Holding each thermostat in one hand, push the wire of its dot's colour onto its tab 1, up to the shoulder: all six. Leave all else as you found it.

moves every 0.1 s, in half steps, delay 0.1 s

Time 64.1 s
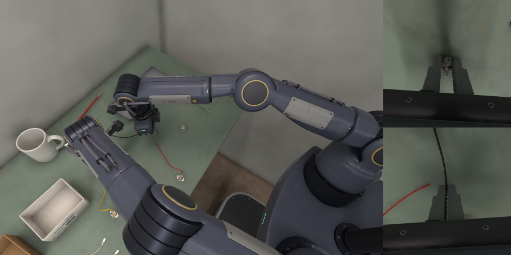C559 R484663344520598502494499600002e549592337 L449669313500600501578501437015e501580261

R499486494498496538500
R499488494498494545500e555414552 L502496499
R497488495499490551500 L504484500
R497488493500488557500 L508474503
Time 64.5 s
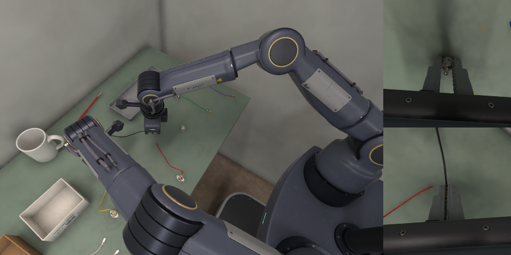C559 R483660343491600501491498600002e559573349 L449669313500600501578500437015e501580261

R497488493499486560500 L516470510
R497490495497484561500 L526474519499498503500
R500490496495482555500 L539484528e513482509
R503490497492478554500 L550494537500498504500e514484516
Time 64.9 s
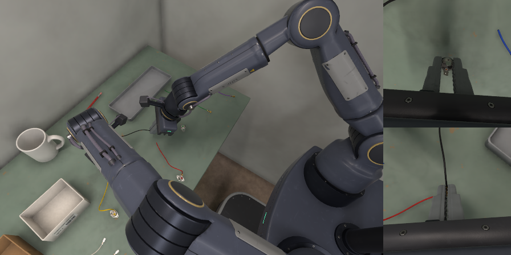C559 R482658342451587498483493598002e571559356 L453664316499600500578501437015e502576261

R504490500488474552500 L553500539501496502500
R508492503485470549500 L553502539
R510492508481470544500e541562594 L545504532501498497500
R511490510478470539500e544572592 L538504525500498496500
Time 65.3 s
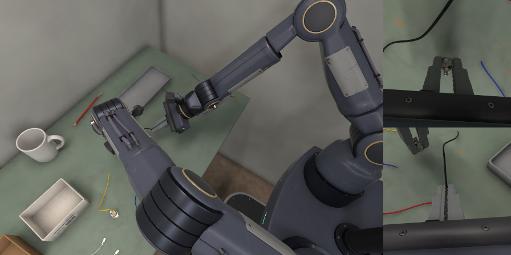C559 R483657343425563479466492594002e576558362 L464664324498600500579502439015e506572265

R515488513475464536500e528568566 L531506519
R519492513472458535500 L527512516501498497500
R517498508473454528500 L518514510
R509504500475454522500 L511516506
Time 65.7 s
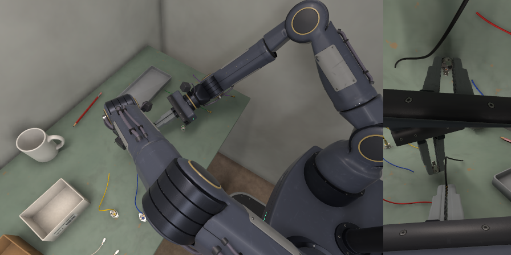C559 R486655346422536448444498583002e583572376 L470666328500600501580500440015e507572268

R495510489483468515500 L505514502
R483514477492484506500 L502514499500500500511
R483508477 L501508497
R492502488
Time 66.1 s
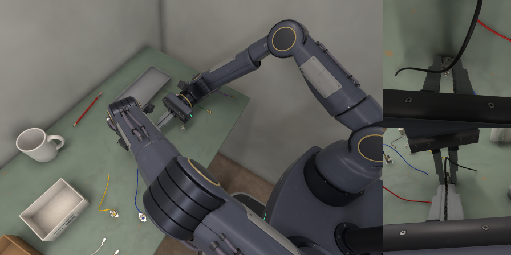C559 R485658343432524430428500570002e577585377 L470670329500600501580500440015e507574269

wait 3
R501498497
hold
L501496497
R501498497
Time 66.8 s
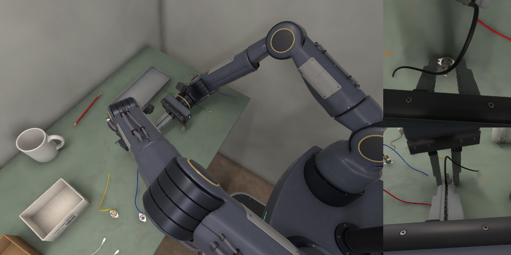C559 R484658343432524431429500570002e576585376 L470670329500600501580500440026e507574269

hold
R501498497
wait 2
L502498499510500493500
L502496499523500483500
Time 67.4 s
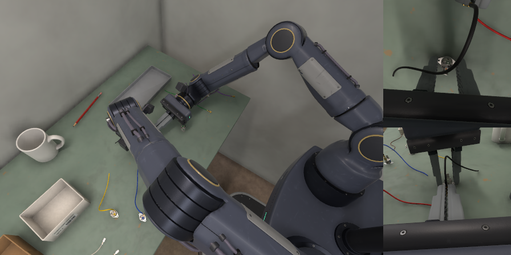C559 R484658343432524431429500570002e576585376 L471670329501600502580500440026e507574269

R497500493 L501496497536500473500
R489500485 L502496499546500466500
R478504475 L502494499552500461500
R468504464499500503500 L502492499552500461500
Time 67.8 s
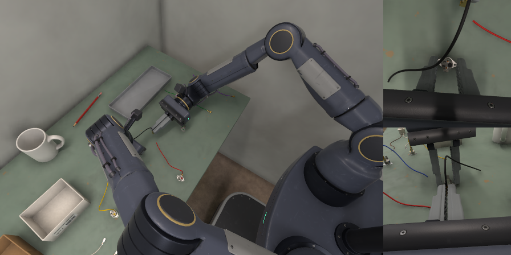C559 R482658341432524431429500570002e575586376 L471669329521594528580500440026e500578257

R464506459 L502494499550500464500e464588426
R464506459 L502494499545500468500
R470504468 L501494497535500475500
R478504475 L502496499525500482474
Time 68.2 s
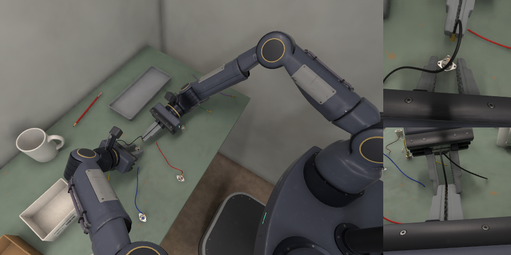C559 R474660333432523430428500570002e570590372 L470668329542571557580500440026e492594241

R490502487 L504498500513500490500
hold
hold
L502498499
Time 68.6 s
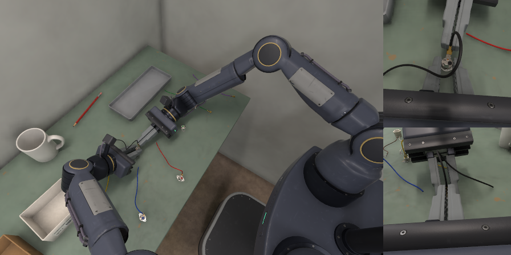C559 R472660330432523430428500570002e568591370 L470668329547563562580500440015e491600238

R502498499
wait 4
R503498501
R503498503 L504498500
hold
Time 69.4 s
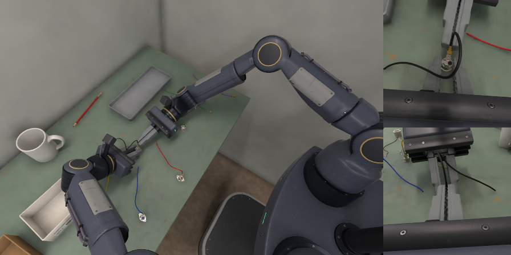C559 R472660331432523430429500570002e568591370 L470668329547563562580500440015e491600238

L503498501
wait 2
R503500501
R503502501498502501500
R504506500
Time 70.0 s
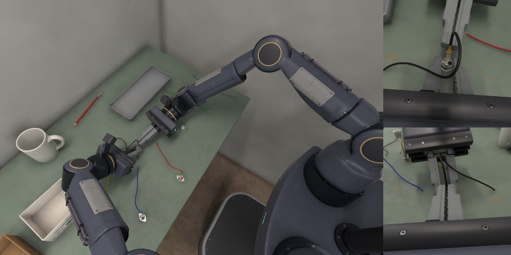C559 R472660331432523430429500570002e568591370 L471668329547563562580500440015e491600238

R504508498
R504508498
R504508498
hold
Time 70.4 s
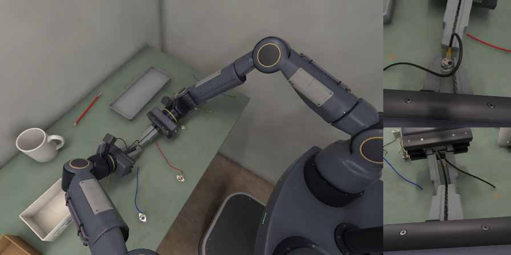C559 R472662331431522431429500571002e568593370 L471668329546563562580500440015e491600238

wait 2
R503502501
R503500501502500499511
R503498501
hold
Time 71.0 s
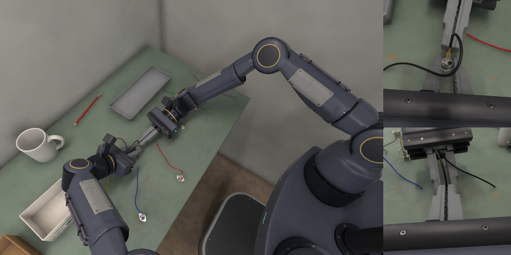C559 R472662331431521431429500571002e568593371 L471668329547563562580500440015e491600238

hold
hold
hold
hold
R501494497503500497500
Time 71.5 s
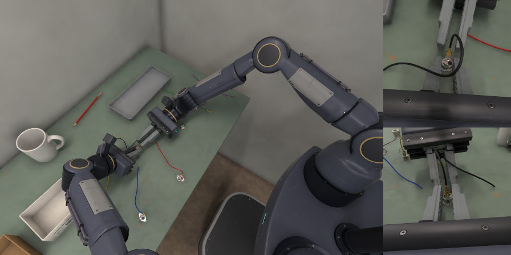C559 R472662331431522431429500571013e568593371 L471668329547563562580500440015e491600238

R497488495505500496500
R497488495505500496500
R498492496505500496500
hold
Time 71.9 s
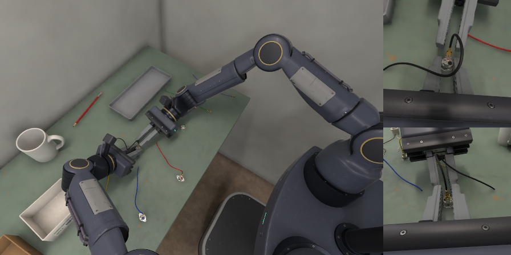C559 R472660331432526432429500571013e568590369 L471668329547563562580500440015e491600238

hold
hold
R502498499500500500487
hold
hold
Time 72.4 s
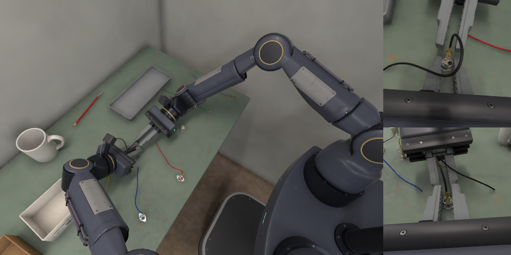C559 R471660330432527432429500571013e567589369 L471668329547563562580500440015e491600238

hold
hold
hold
R504504498
R504512500497500503500
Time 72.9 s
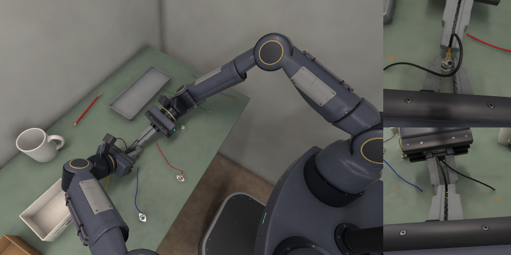C559 R471660330432527432429500571003e567589369 L470668329546563562580500440015e491600238

R506520499497500503500
R506528499
R508536498
R508540498
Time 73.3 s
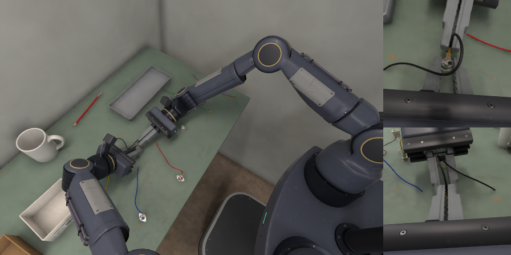C559 R472661330431523431429499571003e568592370 L470668329546563562580500440015e491600238

R510546498
R510548498
R507544497
L502500499
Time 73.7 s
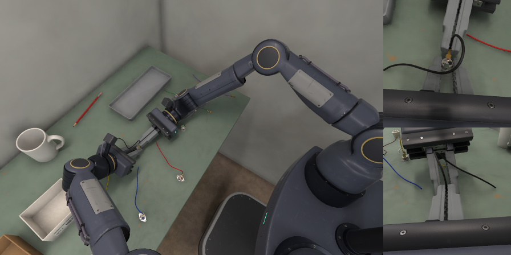C559 R472662331431520431429499571003e568595370 L471668329546563562580500440015e491600239

R507544497
hold
hold
R505526497
R501510497
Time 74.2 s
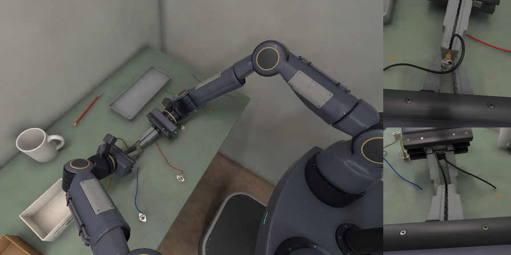C559 R472662331431519431429499571003e568596370 L471668329546563563580500441015e492601239

R501498497507500490500
R501488497
hold
R502488499
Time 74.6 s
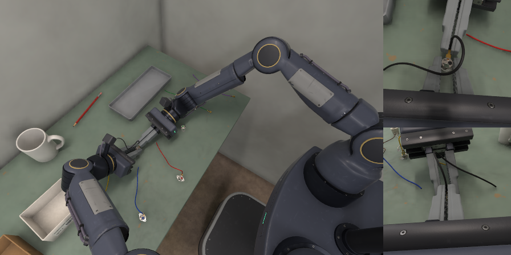C559 R472662330432525431429500571003e568592370 L471668329547563562580500440015e492600239

L503502497
hold
hold
hold
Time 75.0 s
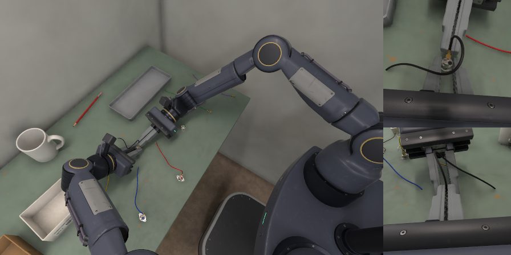C559 R472662330432525431429500571002e568591369 L471667329547562563580500440015e491600238

hold
R502494499
R502492499
hold
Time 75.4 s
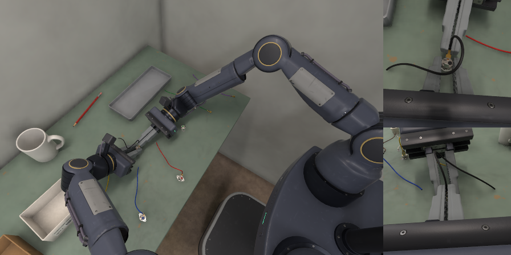C559 R472661330432525431429500571002e568591369 L471667329547562563580500440015e491600238

hold
hold
R502498499
R502502499499500503512 L502508499499500503510
L502508499499500503508
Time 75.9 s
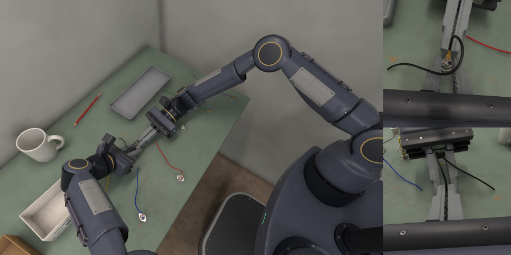C559 R472661330432525431429500571002e568591369 L471667329547562563580500440015e491600238

L504504498498500501500
L504502498
R503502501
hold
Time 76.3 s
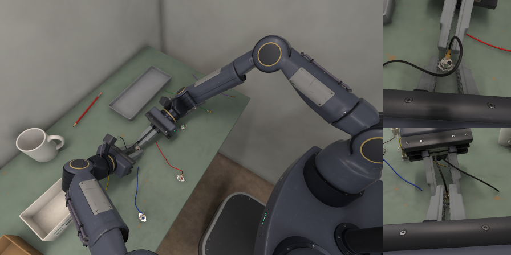C559 R471661330432525431429500571014e568591370 L471668329547563562580500440024e491600238

hold
hold
hold
hold
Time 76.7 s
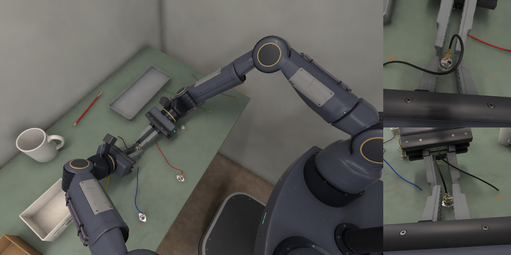C559 R471662330432525431429500571014e568592370 L471668329546563562580500440023e491600238

R504502498
hold
hold
hold
R519492518 L484490474
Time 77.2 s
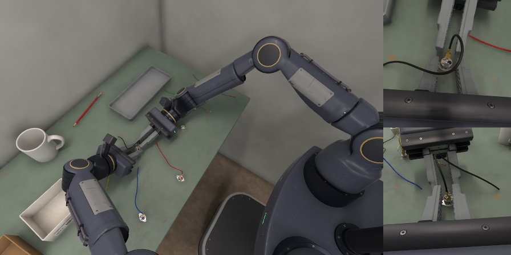C559 R472662330432525431429500571014e568592370 L471668329546563562580500440023e491600238

R539482537 L465478448
R555470554501506497500e539454528 L448464425
R562464558504512494500 L445456419500496500500
R554468555510528489500 L463458438501476502500
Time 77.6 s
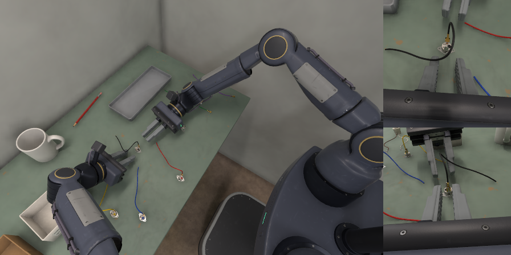C559 R478659337431525433430500572014e573587374 L464664320546563562580500440023e491598234

R542480544514542483510 L493466470501456502507
R536488536516546477500 L515474495499442503500
R536494534514544474500 L523480507499438503500
R536496536512538473500e534446493 L533484514499440503500
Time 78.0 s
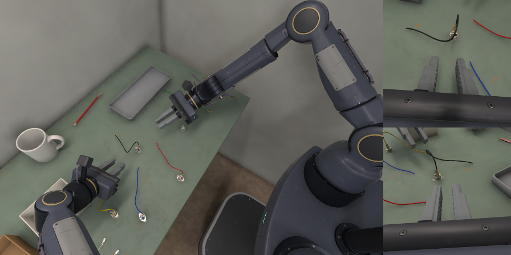C559 R488654347419539456452500588014e586571378 L460657312526563573594501465030e493585217

R540498539510534473500e520442477 L540486519500444504500
R546498547509534472500e508432461 L547484527498442505500
R553500553508536465500e501428449 L554486532497440503500
R557500562507538462500 L561486538497440503500
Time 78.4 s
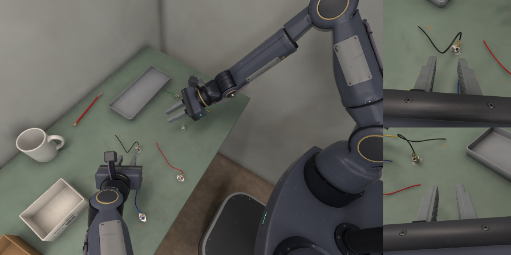C559 R496654356421558481477500597024e592559374 L468654316492564576600503507030e498570213

R559502567504538461500 L561490538497440503500
R560502574501538458500 L561490542499438503500
R564504576497536455500 L563492546499436503500
R565506580496534453500 L566498549498436501500
